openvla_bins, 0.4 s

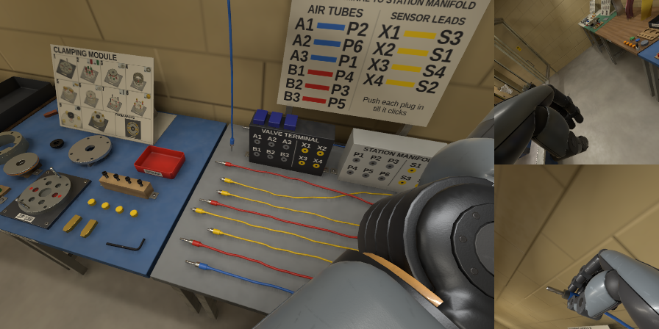R -41 -479 298, -97 -12 22, 24 -69 68, 6, tips 15 35 124, 24 56 126, 6 59 125, -14 43 56. L -542 233 -67, -1 67 74, 99 11 -9, 22, tips 16 -28 124, 25 -66 124, 6 -66 124, -13 -40 66. Base. Head -35 48. Camera 615, 0 -67 -74

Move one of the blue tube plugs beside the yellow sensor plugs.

118 156 101 126 124 125 0 128 128 128 128 128 128 128 128 128 128 128 128 128 128 128 128 128 128 59 128 128 128 128 128 128 128 128 128 128 128 128 128 128 128 128 128
